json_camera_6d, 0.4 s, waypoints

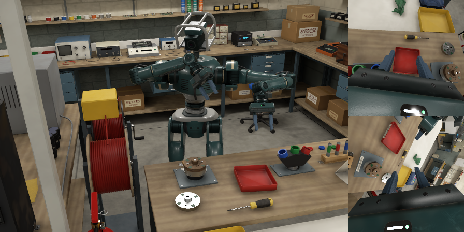R 180 -102 1579, 47 85 -24, 66 -52 -55, 46. L 420 57 1529, 0 94 -35, -100 2 5, 58. Base. Camera 962, -3 -91 -42
{"right": {"position": [0.180, -0.102, 1.579], "rotation": [0.590, -0.100, 0.801, 0.656, -0.520, -0.548], "gripper": 0.046}, "left": {"position": [0.420, 0.057, 1.529], "rotation": [-0.056, -0.350, -0.935, -0.998, 0.020, 0.053], "gripper": 0.058}, "base": [0.000, 0.000, 0.000]}

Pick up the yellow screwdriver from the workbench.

{"right": {"position": [0.180, -0.103, 1.580], "rotation": [0.590, -0.099, 0.801, 0.656, -0.520, -0.547], "gripper": 0.046}, "left": {"position": [0.420, 0.056, 1.530], "rotation": [-0.056, -0.352, -0.934, -0.998, 0.020, 0.053], "gripper": 0.058}, "base": [0.093, 0.010, -0.084]}
